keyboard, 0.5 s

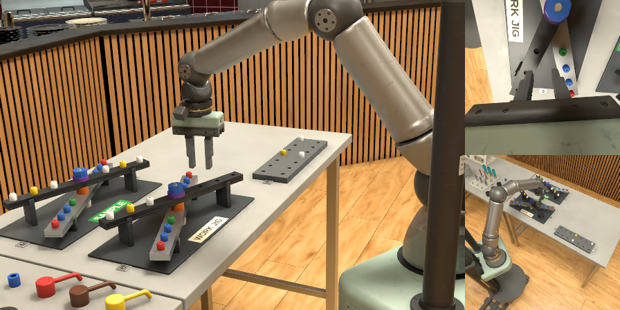R -95 501 1390, 0 100 0, -96 0 29, 30. Base. Camera 1422, -1 33 94, 100 4 0

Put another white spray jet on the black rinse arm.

> d78 f17 w92
